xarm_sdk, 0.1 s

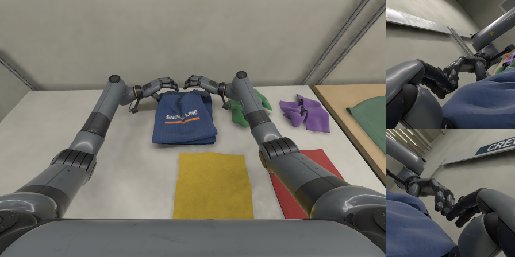R 689 7 910, 21 74 -64, 18 61 77, 67, tips 17 4 124, 27 88 125, 6 88 125, -16 88 121. L 672 108 911, 26 -71 -65, -23 61 -76, 66, tips 17 -5 124, 27 -88 125, 6 -89 124, -16 -89 121. Base. Head 0 55. Camera 122 0 1401, 57 0 -82, 0 -100 0
right.set_servo_cartesian([688.8, 7.4, 909.8, 129.7, -0.2, 163.7])
right.set_gripper_position(594)
right.move_thumb(16.9, 4.4, 123.6)
right.move_index(27.3, 87.7, 124.7)
right.move_middle(5.6, 88.1, 124.6)
right.move_ring(-16.3, 88.3, 120.8)
left.set_servo_cartesian([672.3, 108.2, 910.9, -130.7, -0.5, -159.6])
left.set_gripper_position(589)
left.move_thumb(16.7, -5.4, 123.7)
left.move_index(27.3, -88.2, 124.9)
left.move_middle(5.6, -88.6, 124.4)
left.move_ring(-16.3, -88.8, 121.2)
base.move(0.0, 0.0, 0.0)
head.move(0.0, 55.0)

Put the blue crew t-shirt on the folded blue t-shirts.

right.set_servo_cartesian([689.0, 6.5, 908.6, 129.7, -0.2, 163.7])
right.set_gripper_position(522)
right.move_thumb(16.9, 9.4, 123.6)
right.move_index(27.3, 82.7, 124.7)
right.move_middle(5.6, 83.1, 124.6)
right.move_ring(-16.3, 83.3, 120.8)
left.set_servo_cartesian([672.5, 109.2, 910.7, -130.7, -0.5, -159.6])
left.set_gripper_position(519)
left.move_thumb(16.7, -10.4, 123.6)
left.move_index(27.3, -84.2, 124.9)
left.move_middle(5.6, -83.6, 124.4)
left.move_ring(-16.3, -83.8, 121.2)
